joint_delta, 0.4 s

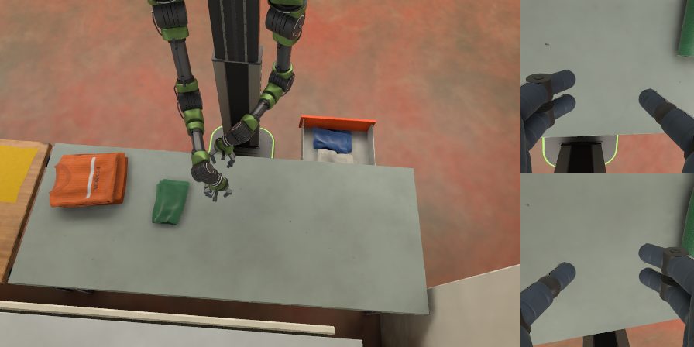R joints -17 23 69 31 -81 104, 594 -19 994, 4 -13 -99, 0 -99 13, 54, tips 0 -36 145, 12 35 147, -12 35 147. L joints -27 -10 105 39 -63 102, 428 -21 994, 29 -13 -95, -3 -99 12, 54, tips 0 36 145, 12 -35 147, -12 -35 147. Torso joints 837. Base. Camera 1179 210 2599, -40 -2 -91, -9 100 2

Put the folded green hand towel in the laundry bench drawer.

R505501497503499495501t500500500i500500500m500500500 L495504496496502505501t500501500i500500500m500499500 B525432502
